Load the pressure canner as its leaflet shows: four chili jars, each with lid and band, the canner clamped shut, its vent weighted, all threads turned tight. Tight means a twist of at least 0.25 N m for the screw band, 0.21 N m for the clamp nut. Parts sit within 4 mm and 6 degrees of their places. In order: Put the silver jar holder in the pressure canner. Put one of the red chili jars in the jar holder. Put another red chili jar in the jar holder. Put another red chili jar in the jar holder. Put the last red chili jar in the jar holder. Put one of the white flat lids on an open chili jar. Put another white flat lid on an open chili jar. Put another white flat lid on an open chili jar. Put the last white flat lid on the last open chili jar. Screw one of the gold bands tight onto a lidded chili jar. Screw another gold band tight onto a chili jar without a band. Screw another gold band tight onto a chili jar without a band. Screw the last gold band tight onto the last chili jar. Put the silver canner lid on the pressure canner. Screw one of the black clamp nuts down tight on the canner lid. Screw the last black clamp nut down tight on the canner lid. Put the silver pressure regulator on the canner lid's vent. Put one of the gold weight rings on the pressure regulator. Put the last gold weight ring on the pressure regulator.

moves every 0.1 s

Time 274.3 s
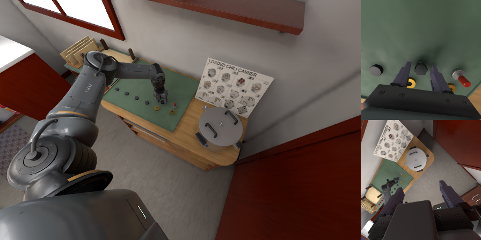C563 R556514282505598519542516410094e551495201 L466693387500600500596500471050e427579342 E547563

hold
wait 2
L500500500500500500460
L500500500500500500460
L500500500500500500460
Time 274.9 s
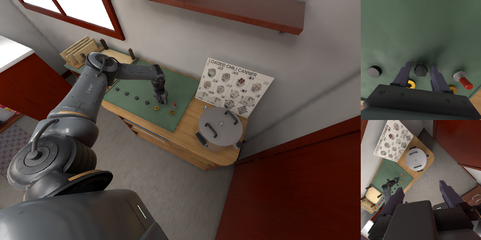C563 R556514282504598519542516410094e551495201 L466695387500600500596500471050e427579342 E547563

hold
L500500500500500500460
L500500500500500500469
hold
hold
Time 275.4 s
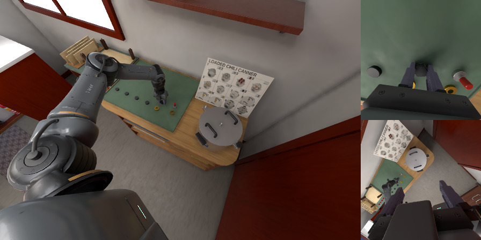C563 R556514282504598519542516410094e551495201 L466695387500600500596500471030e427579342 E547563

L501495500500499500500
L502486499500498500500
L508475497500491500500
L517465492500481500500
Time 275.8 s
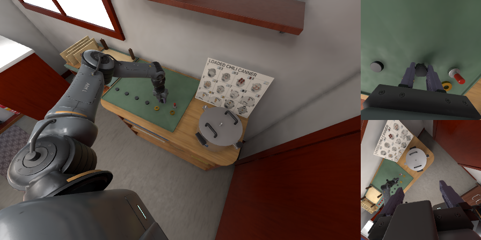C563 R556514282504598519542516410094e551495201 L467689386500600500597500477030e425577342 E547563

L527461488500470500500
L535463485499460500500e508487502
L540468482499454500500
L542473481499453501500
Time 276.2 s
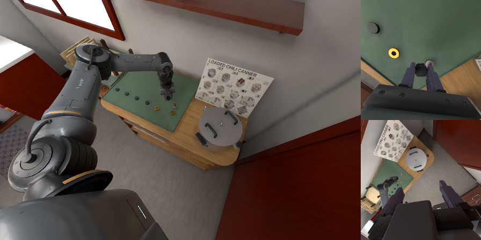C563 R556515282504598519542516411094e551495201 L482673380501600500594499533030e426572343 E547563

L541478481499453501500
L542479482500453500500e526495503
L542480481500452500500e529487501
L541480481500452500500e531484499
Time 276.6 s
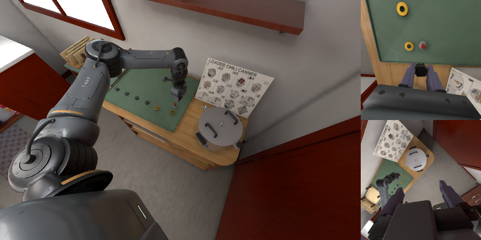C563 R556515282504598519542516410094e551495201 L500663372500600500548500588030e438569343 E547563

L541480482500452500500e534481497
L541480482499453500500e534483496
L541480482499453500500e534485494
L541480481500452500500e536483491
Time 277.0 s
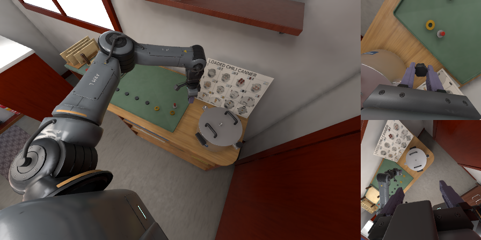C563 R556515282505598519542516410094e551495201 L519655364500600500478500598030e453562342 E547563

L540481481500453500500e537485489
L539481483500455500500e534488488
L533483486500462500500e529493489
L525488489500472500500e521496491
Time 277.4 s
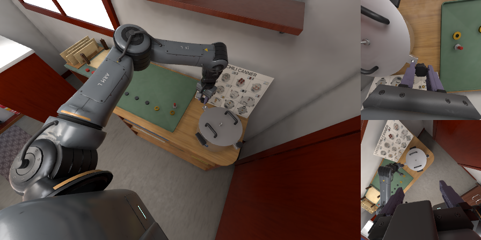C563 R556515282505598519542516410094e551495201 L534647357500600500427500568030e468556337 E547563

L515493493500481500500e514495493
L508496496500489500500e509494495
L504497498500495500500
hold
